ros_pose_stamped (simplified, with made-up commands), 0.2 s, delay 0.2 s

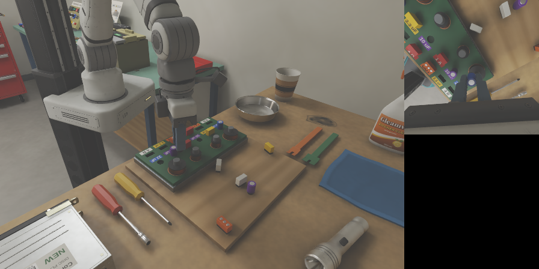R 521 -288 104, 1 0 -100, 66 -75 0, 16. Camera 743 -713 443, -30 77 -55, 92 38 2
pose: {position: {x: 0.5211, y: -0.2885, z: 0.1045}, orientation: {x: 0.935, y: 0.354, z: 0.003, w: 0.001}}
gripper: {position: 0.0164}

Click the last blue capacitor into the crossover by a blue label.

pose: {position: {x: 0.4727, y: -0.2970, z: 0.0763}, orientation: {x: 0.943, y: 0.334, z: 0.000, w: 0.004}}
gripper: {position: 0.0004}
